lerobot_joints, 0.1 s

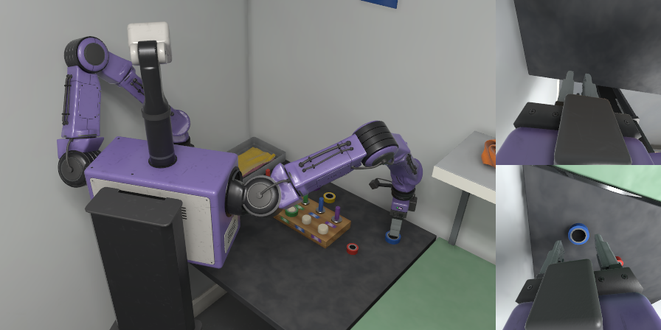R joints 139 53 -13 83 128 52 -120, 432 -584 62, 0 0 -100, -100 6 0, 60. L joints 153 8 32 129 -25 -43 39, 361 100 168, 0 0 -100, -48 -88 0, 20. Torso joints 770. Base. Camera -874 -492 1159, 79 24 -57, 28 -96 -2
{"right_j1.pos": 139.0, "right_j2.pos": 53.3, "right_j3.pos": -13.2, "right_j4.pos": 82.8, "right_j5.pos": 127.8, "right_j6.pos": 51.7, "right_j7.pos": -120.1, "right_grip.pos": 64, "left_j1.pos": 152.8, "left_j2.pos": 8.4, "left_j3.pos": 31.8, "left_j4.pos": 128.9, "left_j5.pos": -25.1, "left_j6.pos": -42.6, "left_j7.pos": 39.1, "left_grip.pos": 21, "t1.pos": 769.7, "forward.pos": 0.0, "left.pos": 0.0, "turn_left.pos": 0.0}

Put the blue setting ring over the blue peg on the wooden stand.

{"right_j1.pos": 138.7, "right_j2.pos": 53.3, "right_j3.pos": -13.0, "right_j4.pos": 82.8, "right_j5.pos": 127.8, "right_j6.pos": 51.3, "right_j7.pos": -119.9, "right_grip.pos": 64, "left_j1.pos": 152.7, "left_j2.pos": 8.4, "left_j3.pos": 31.9, "left_j4.pos": 128.9, "left_j5.pos": -25.1, "left_j6.pos": -42.6, "left_j7.pos": 39.1, "left_grip.pos": 21, "t1.pos": 769.7, "forward.pos": 0.0, "left.pos": 0.0, "turn_left.pos": 0.0}
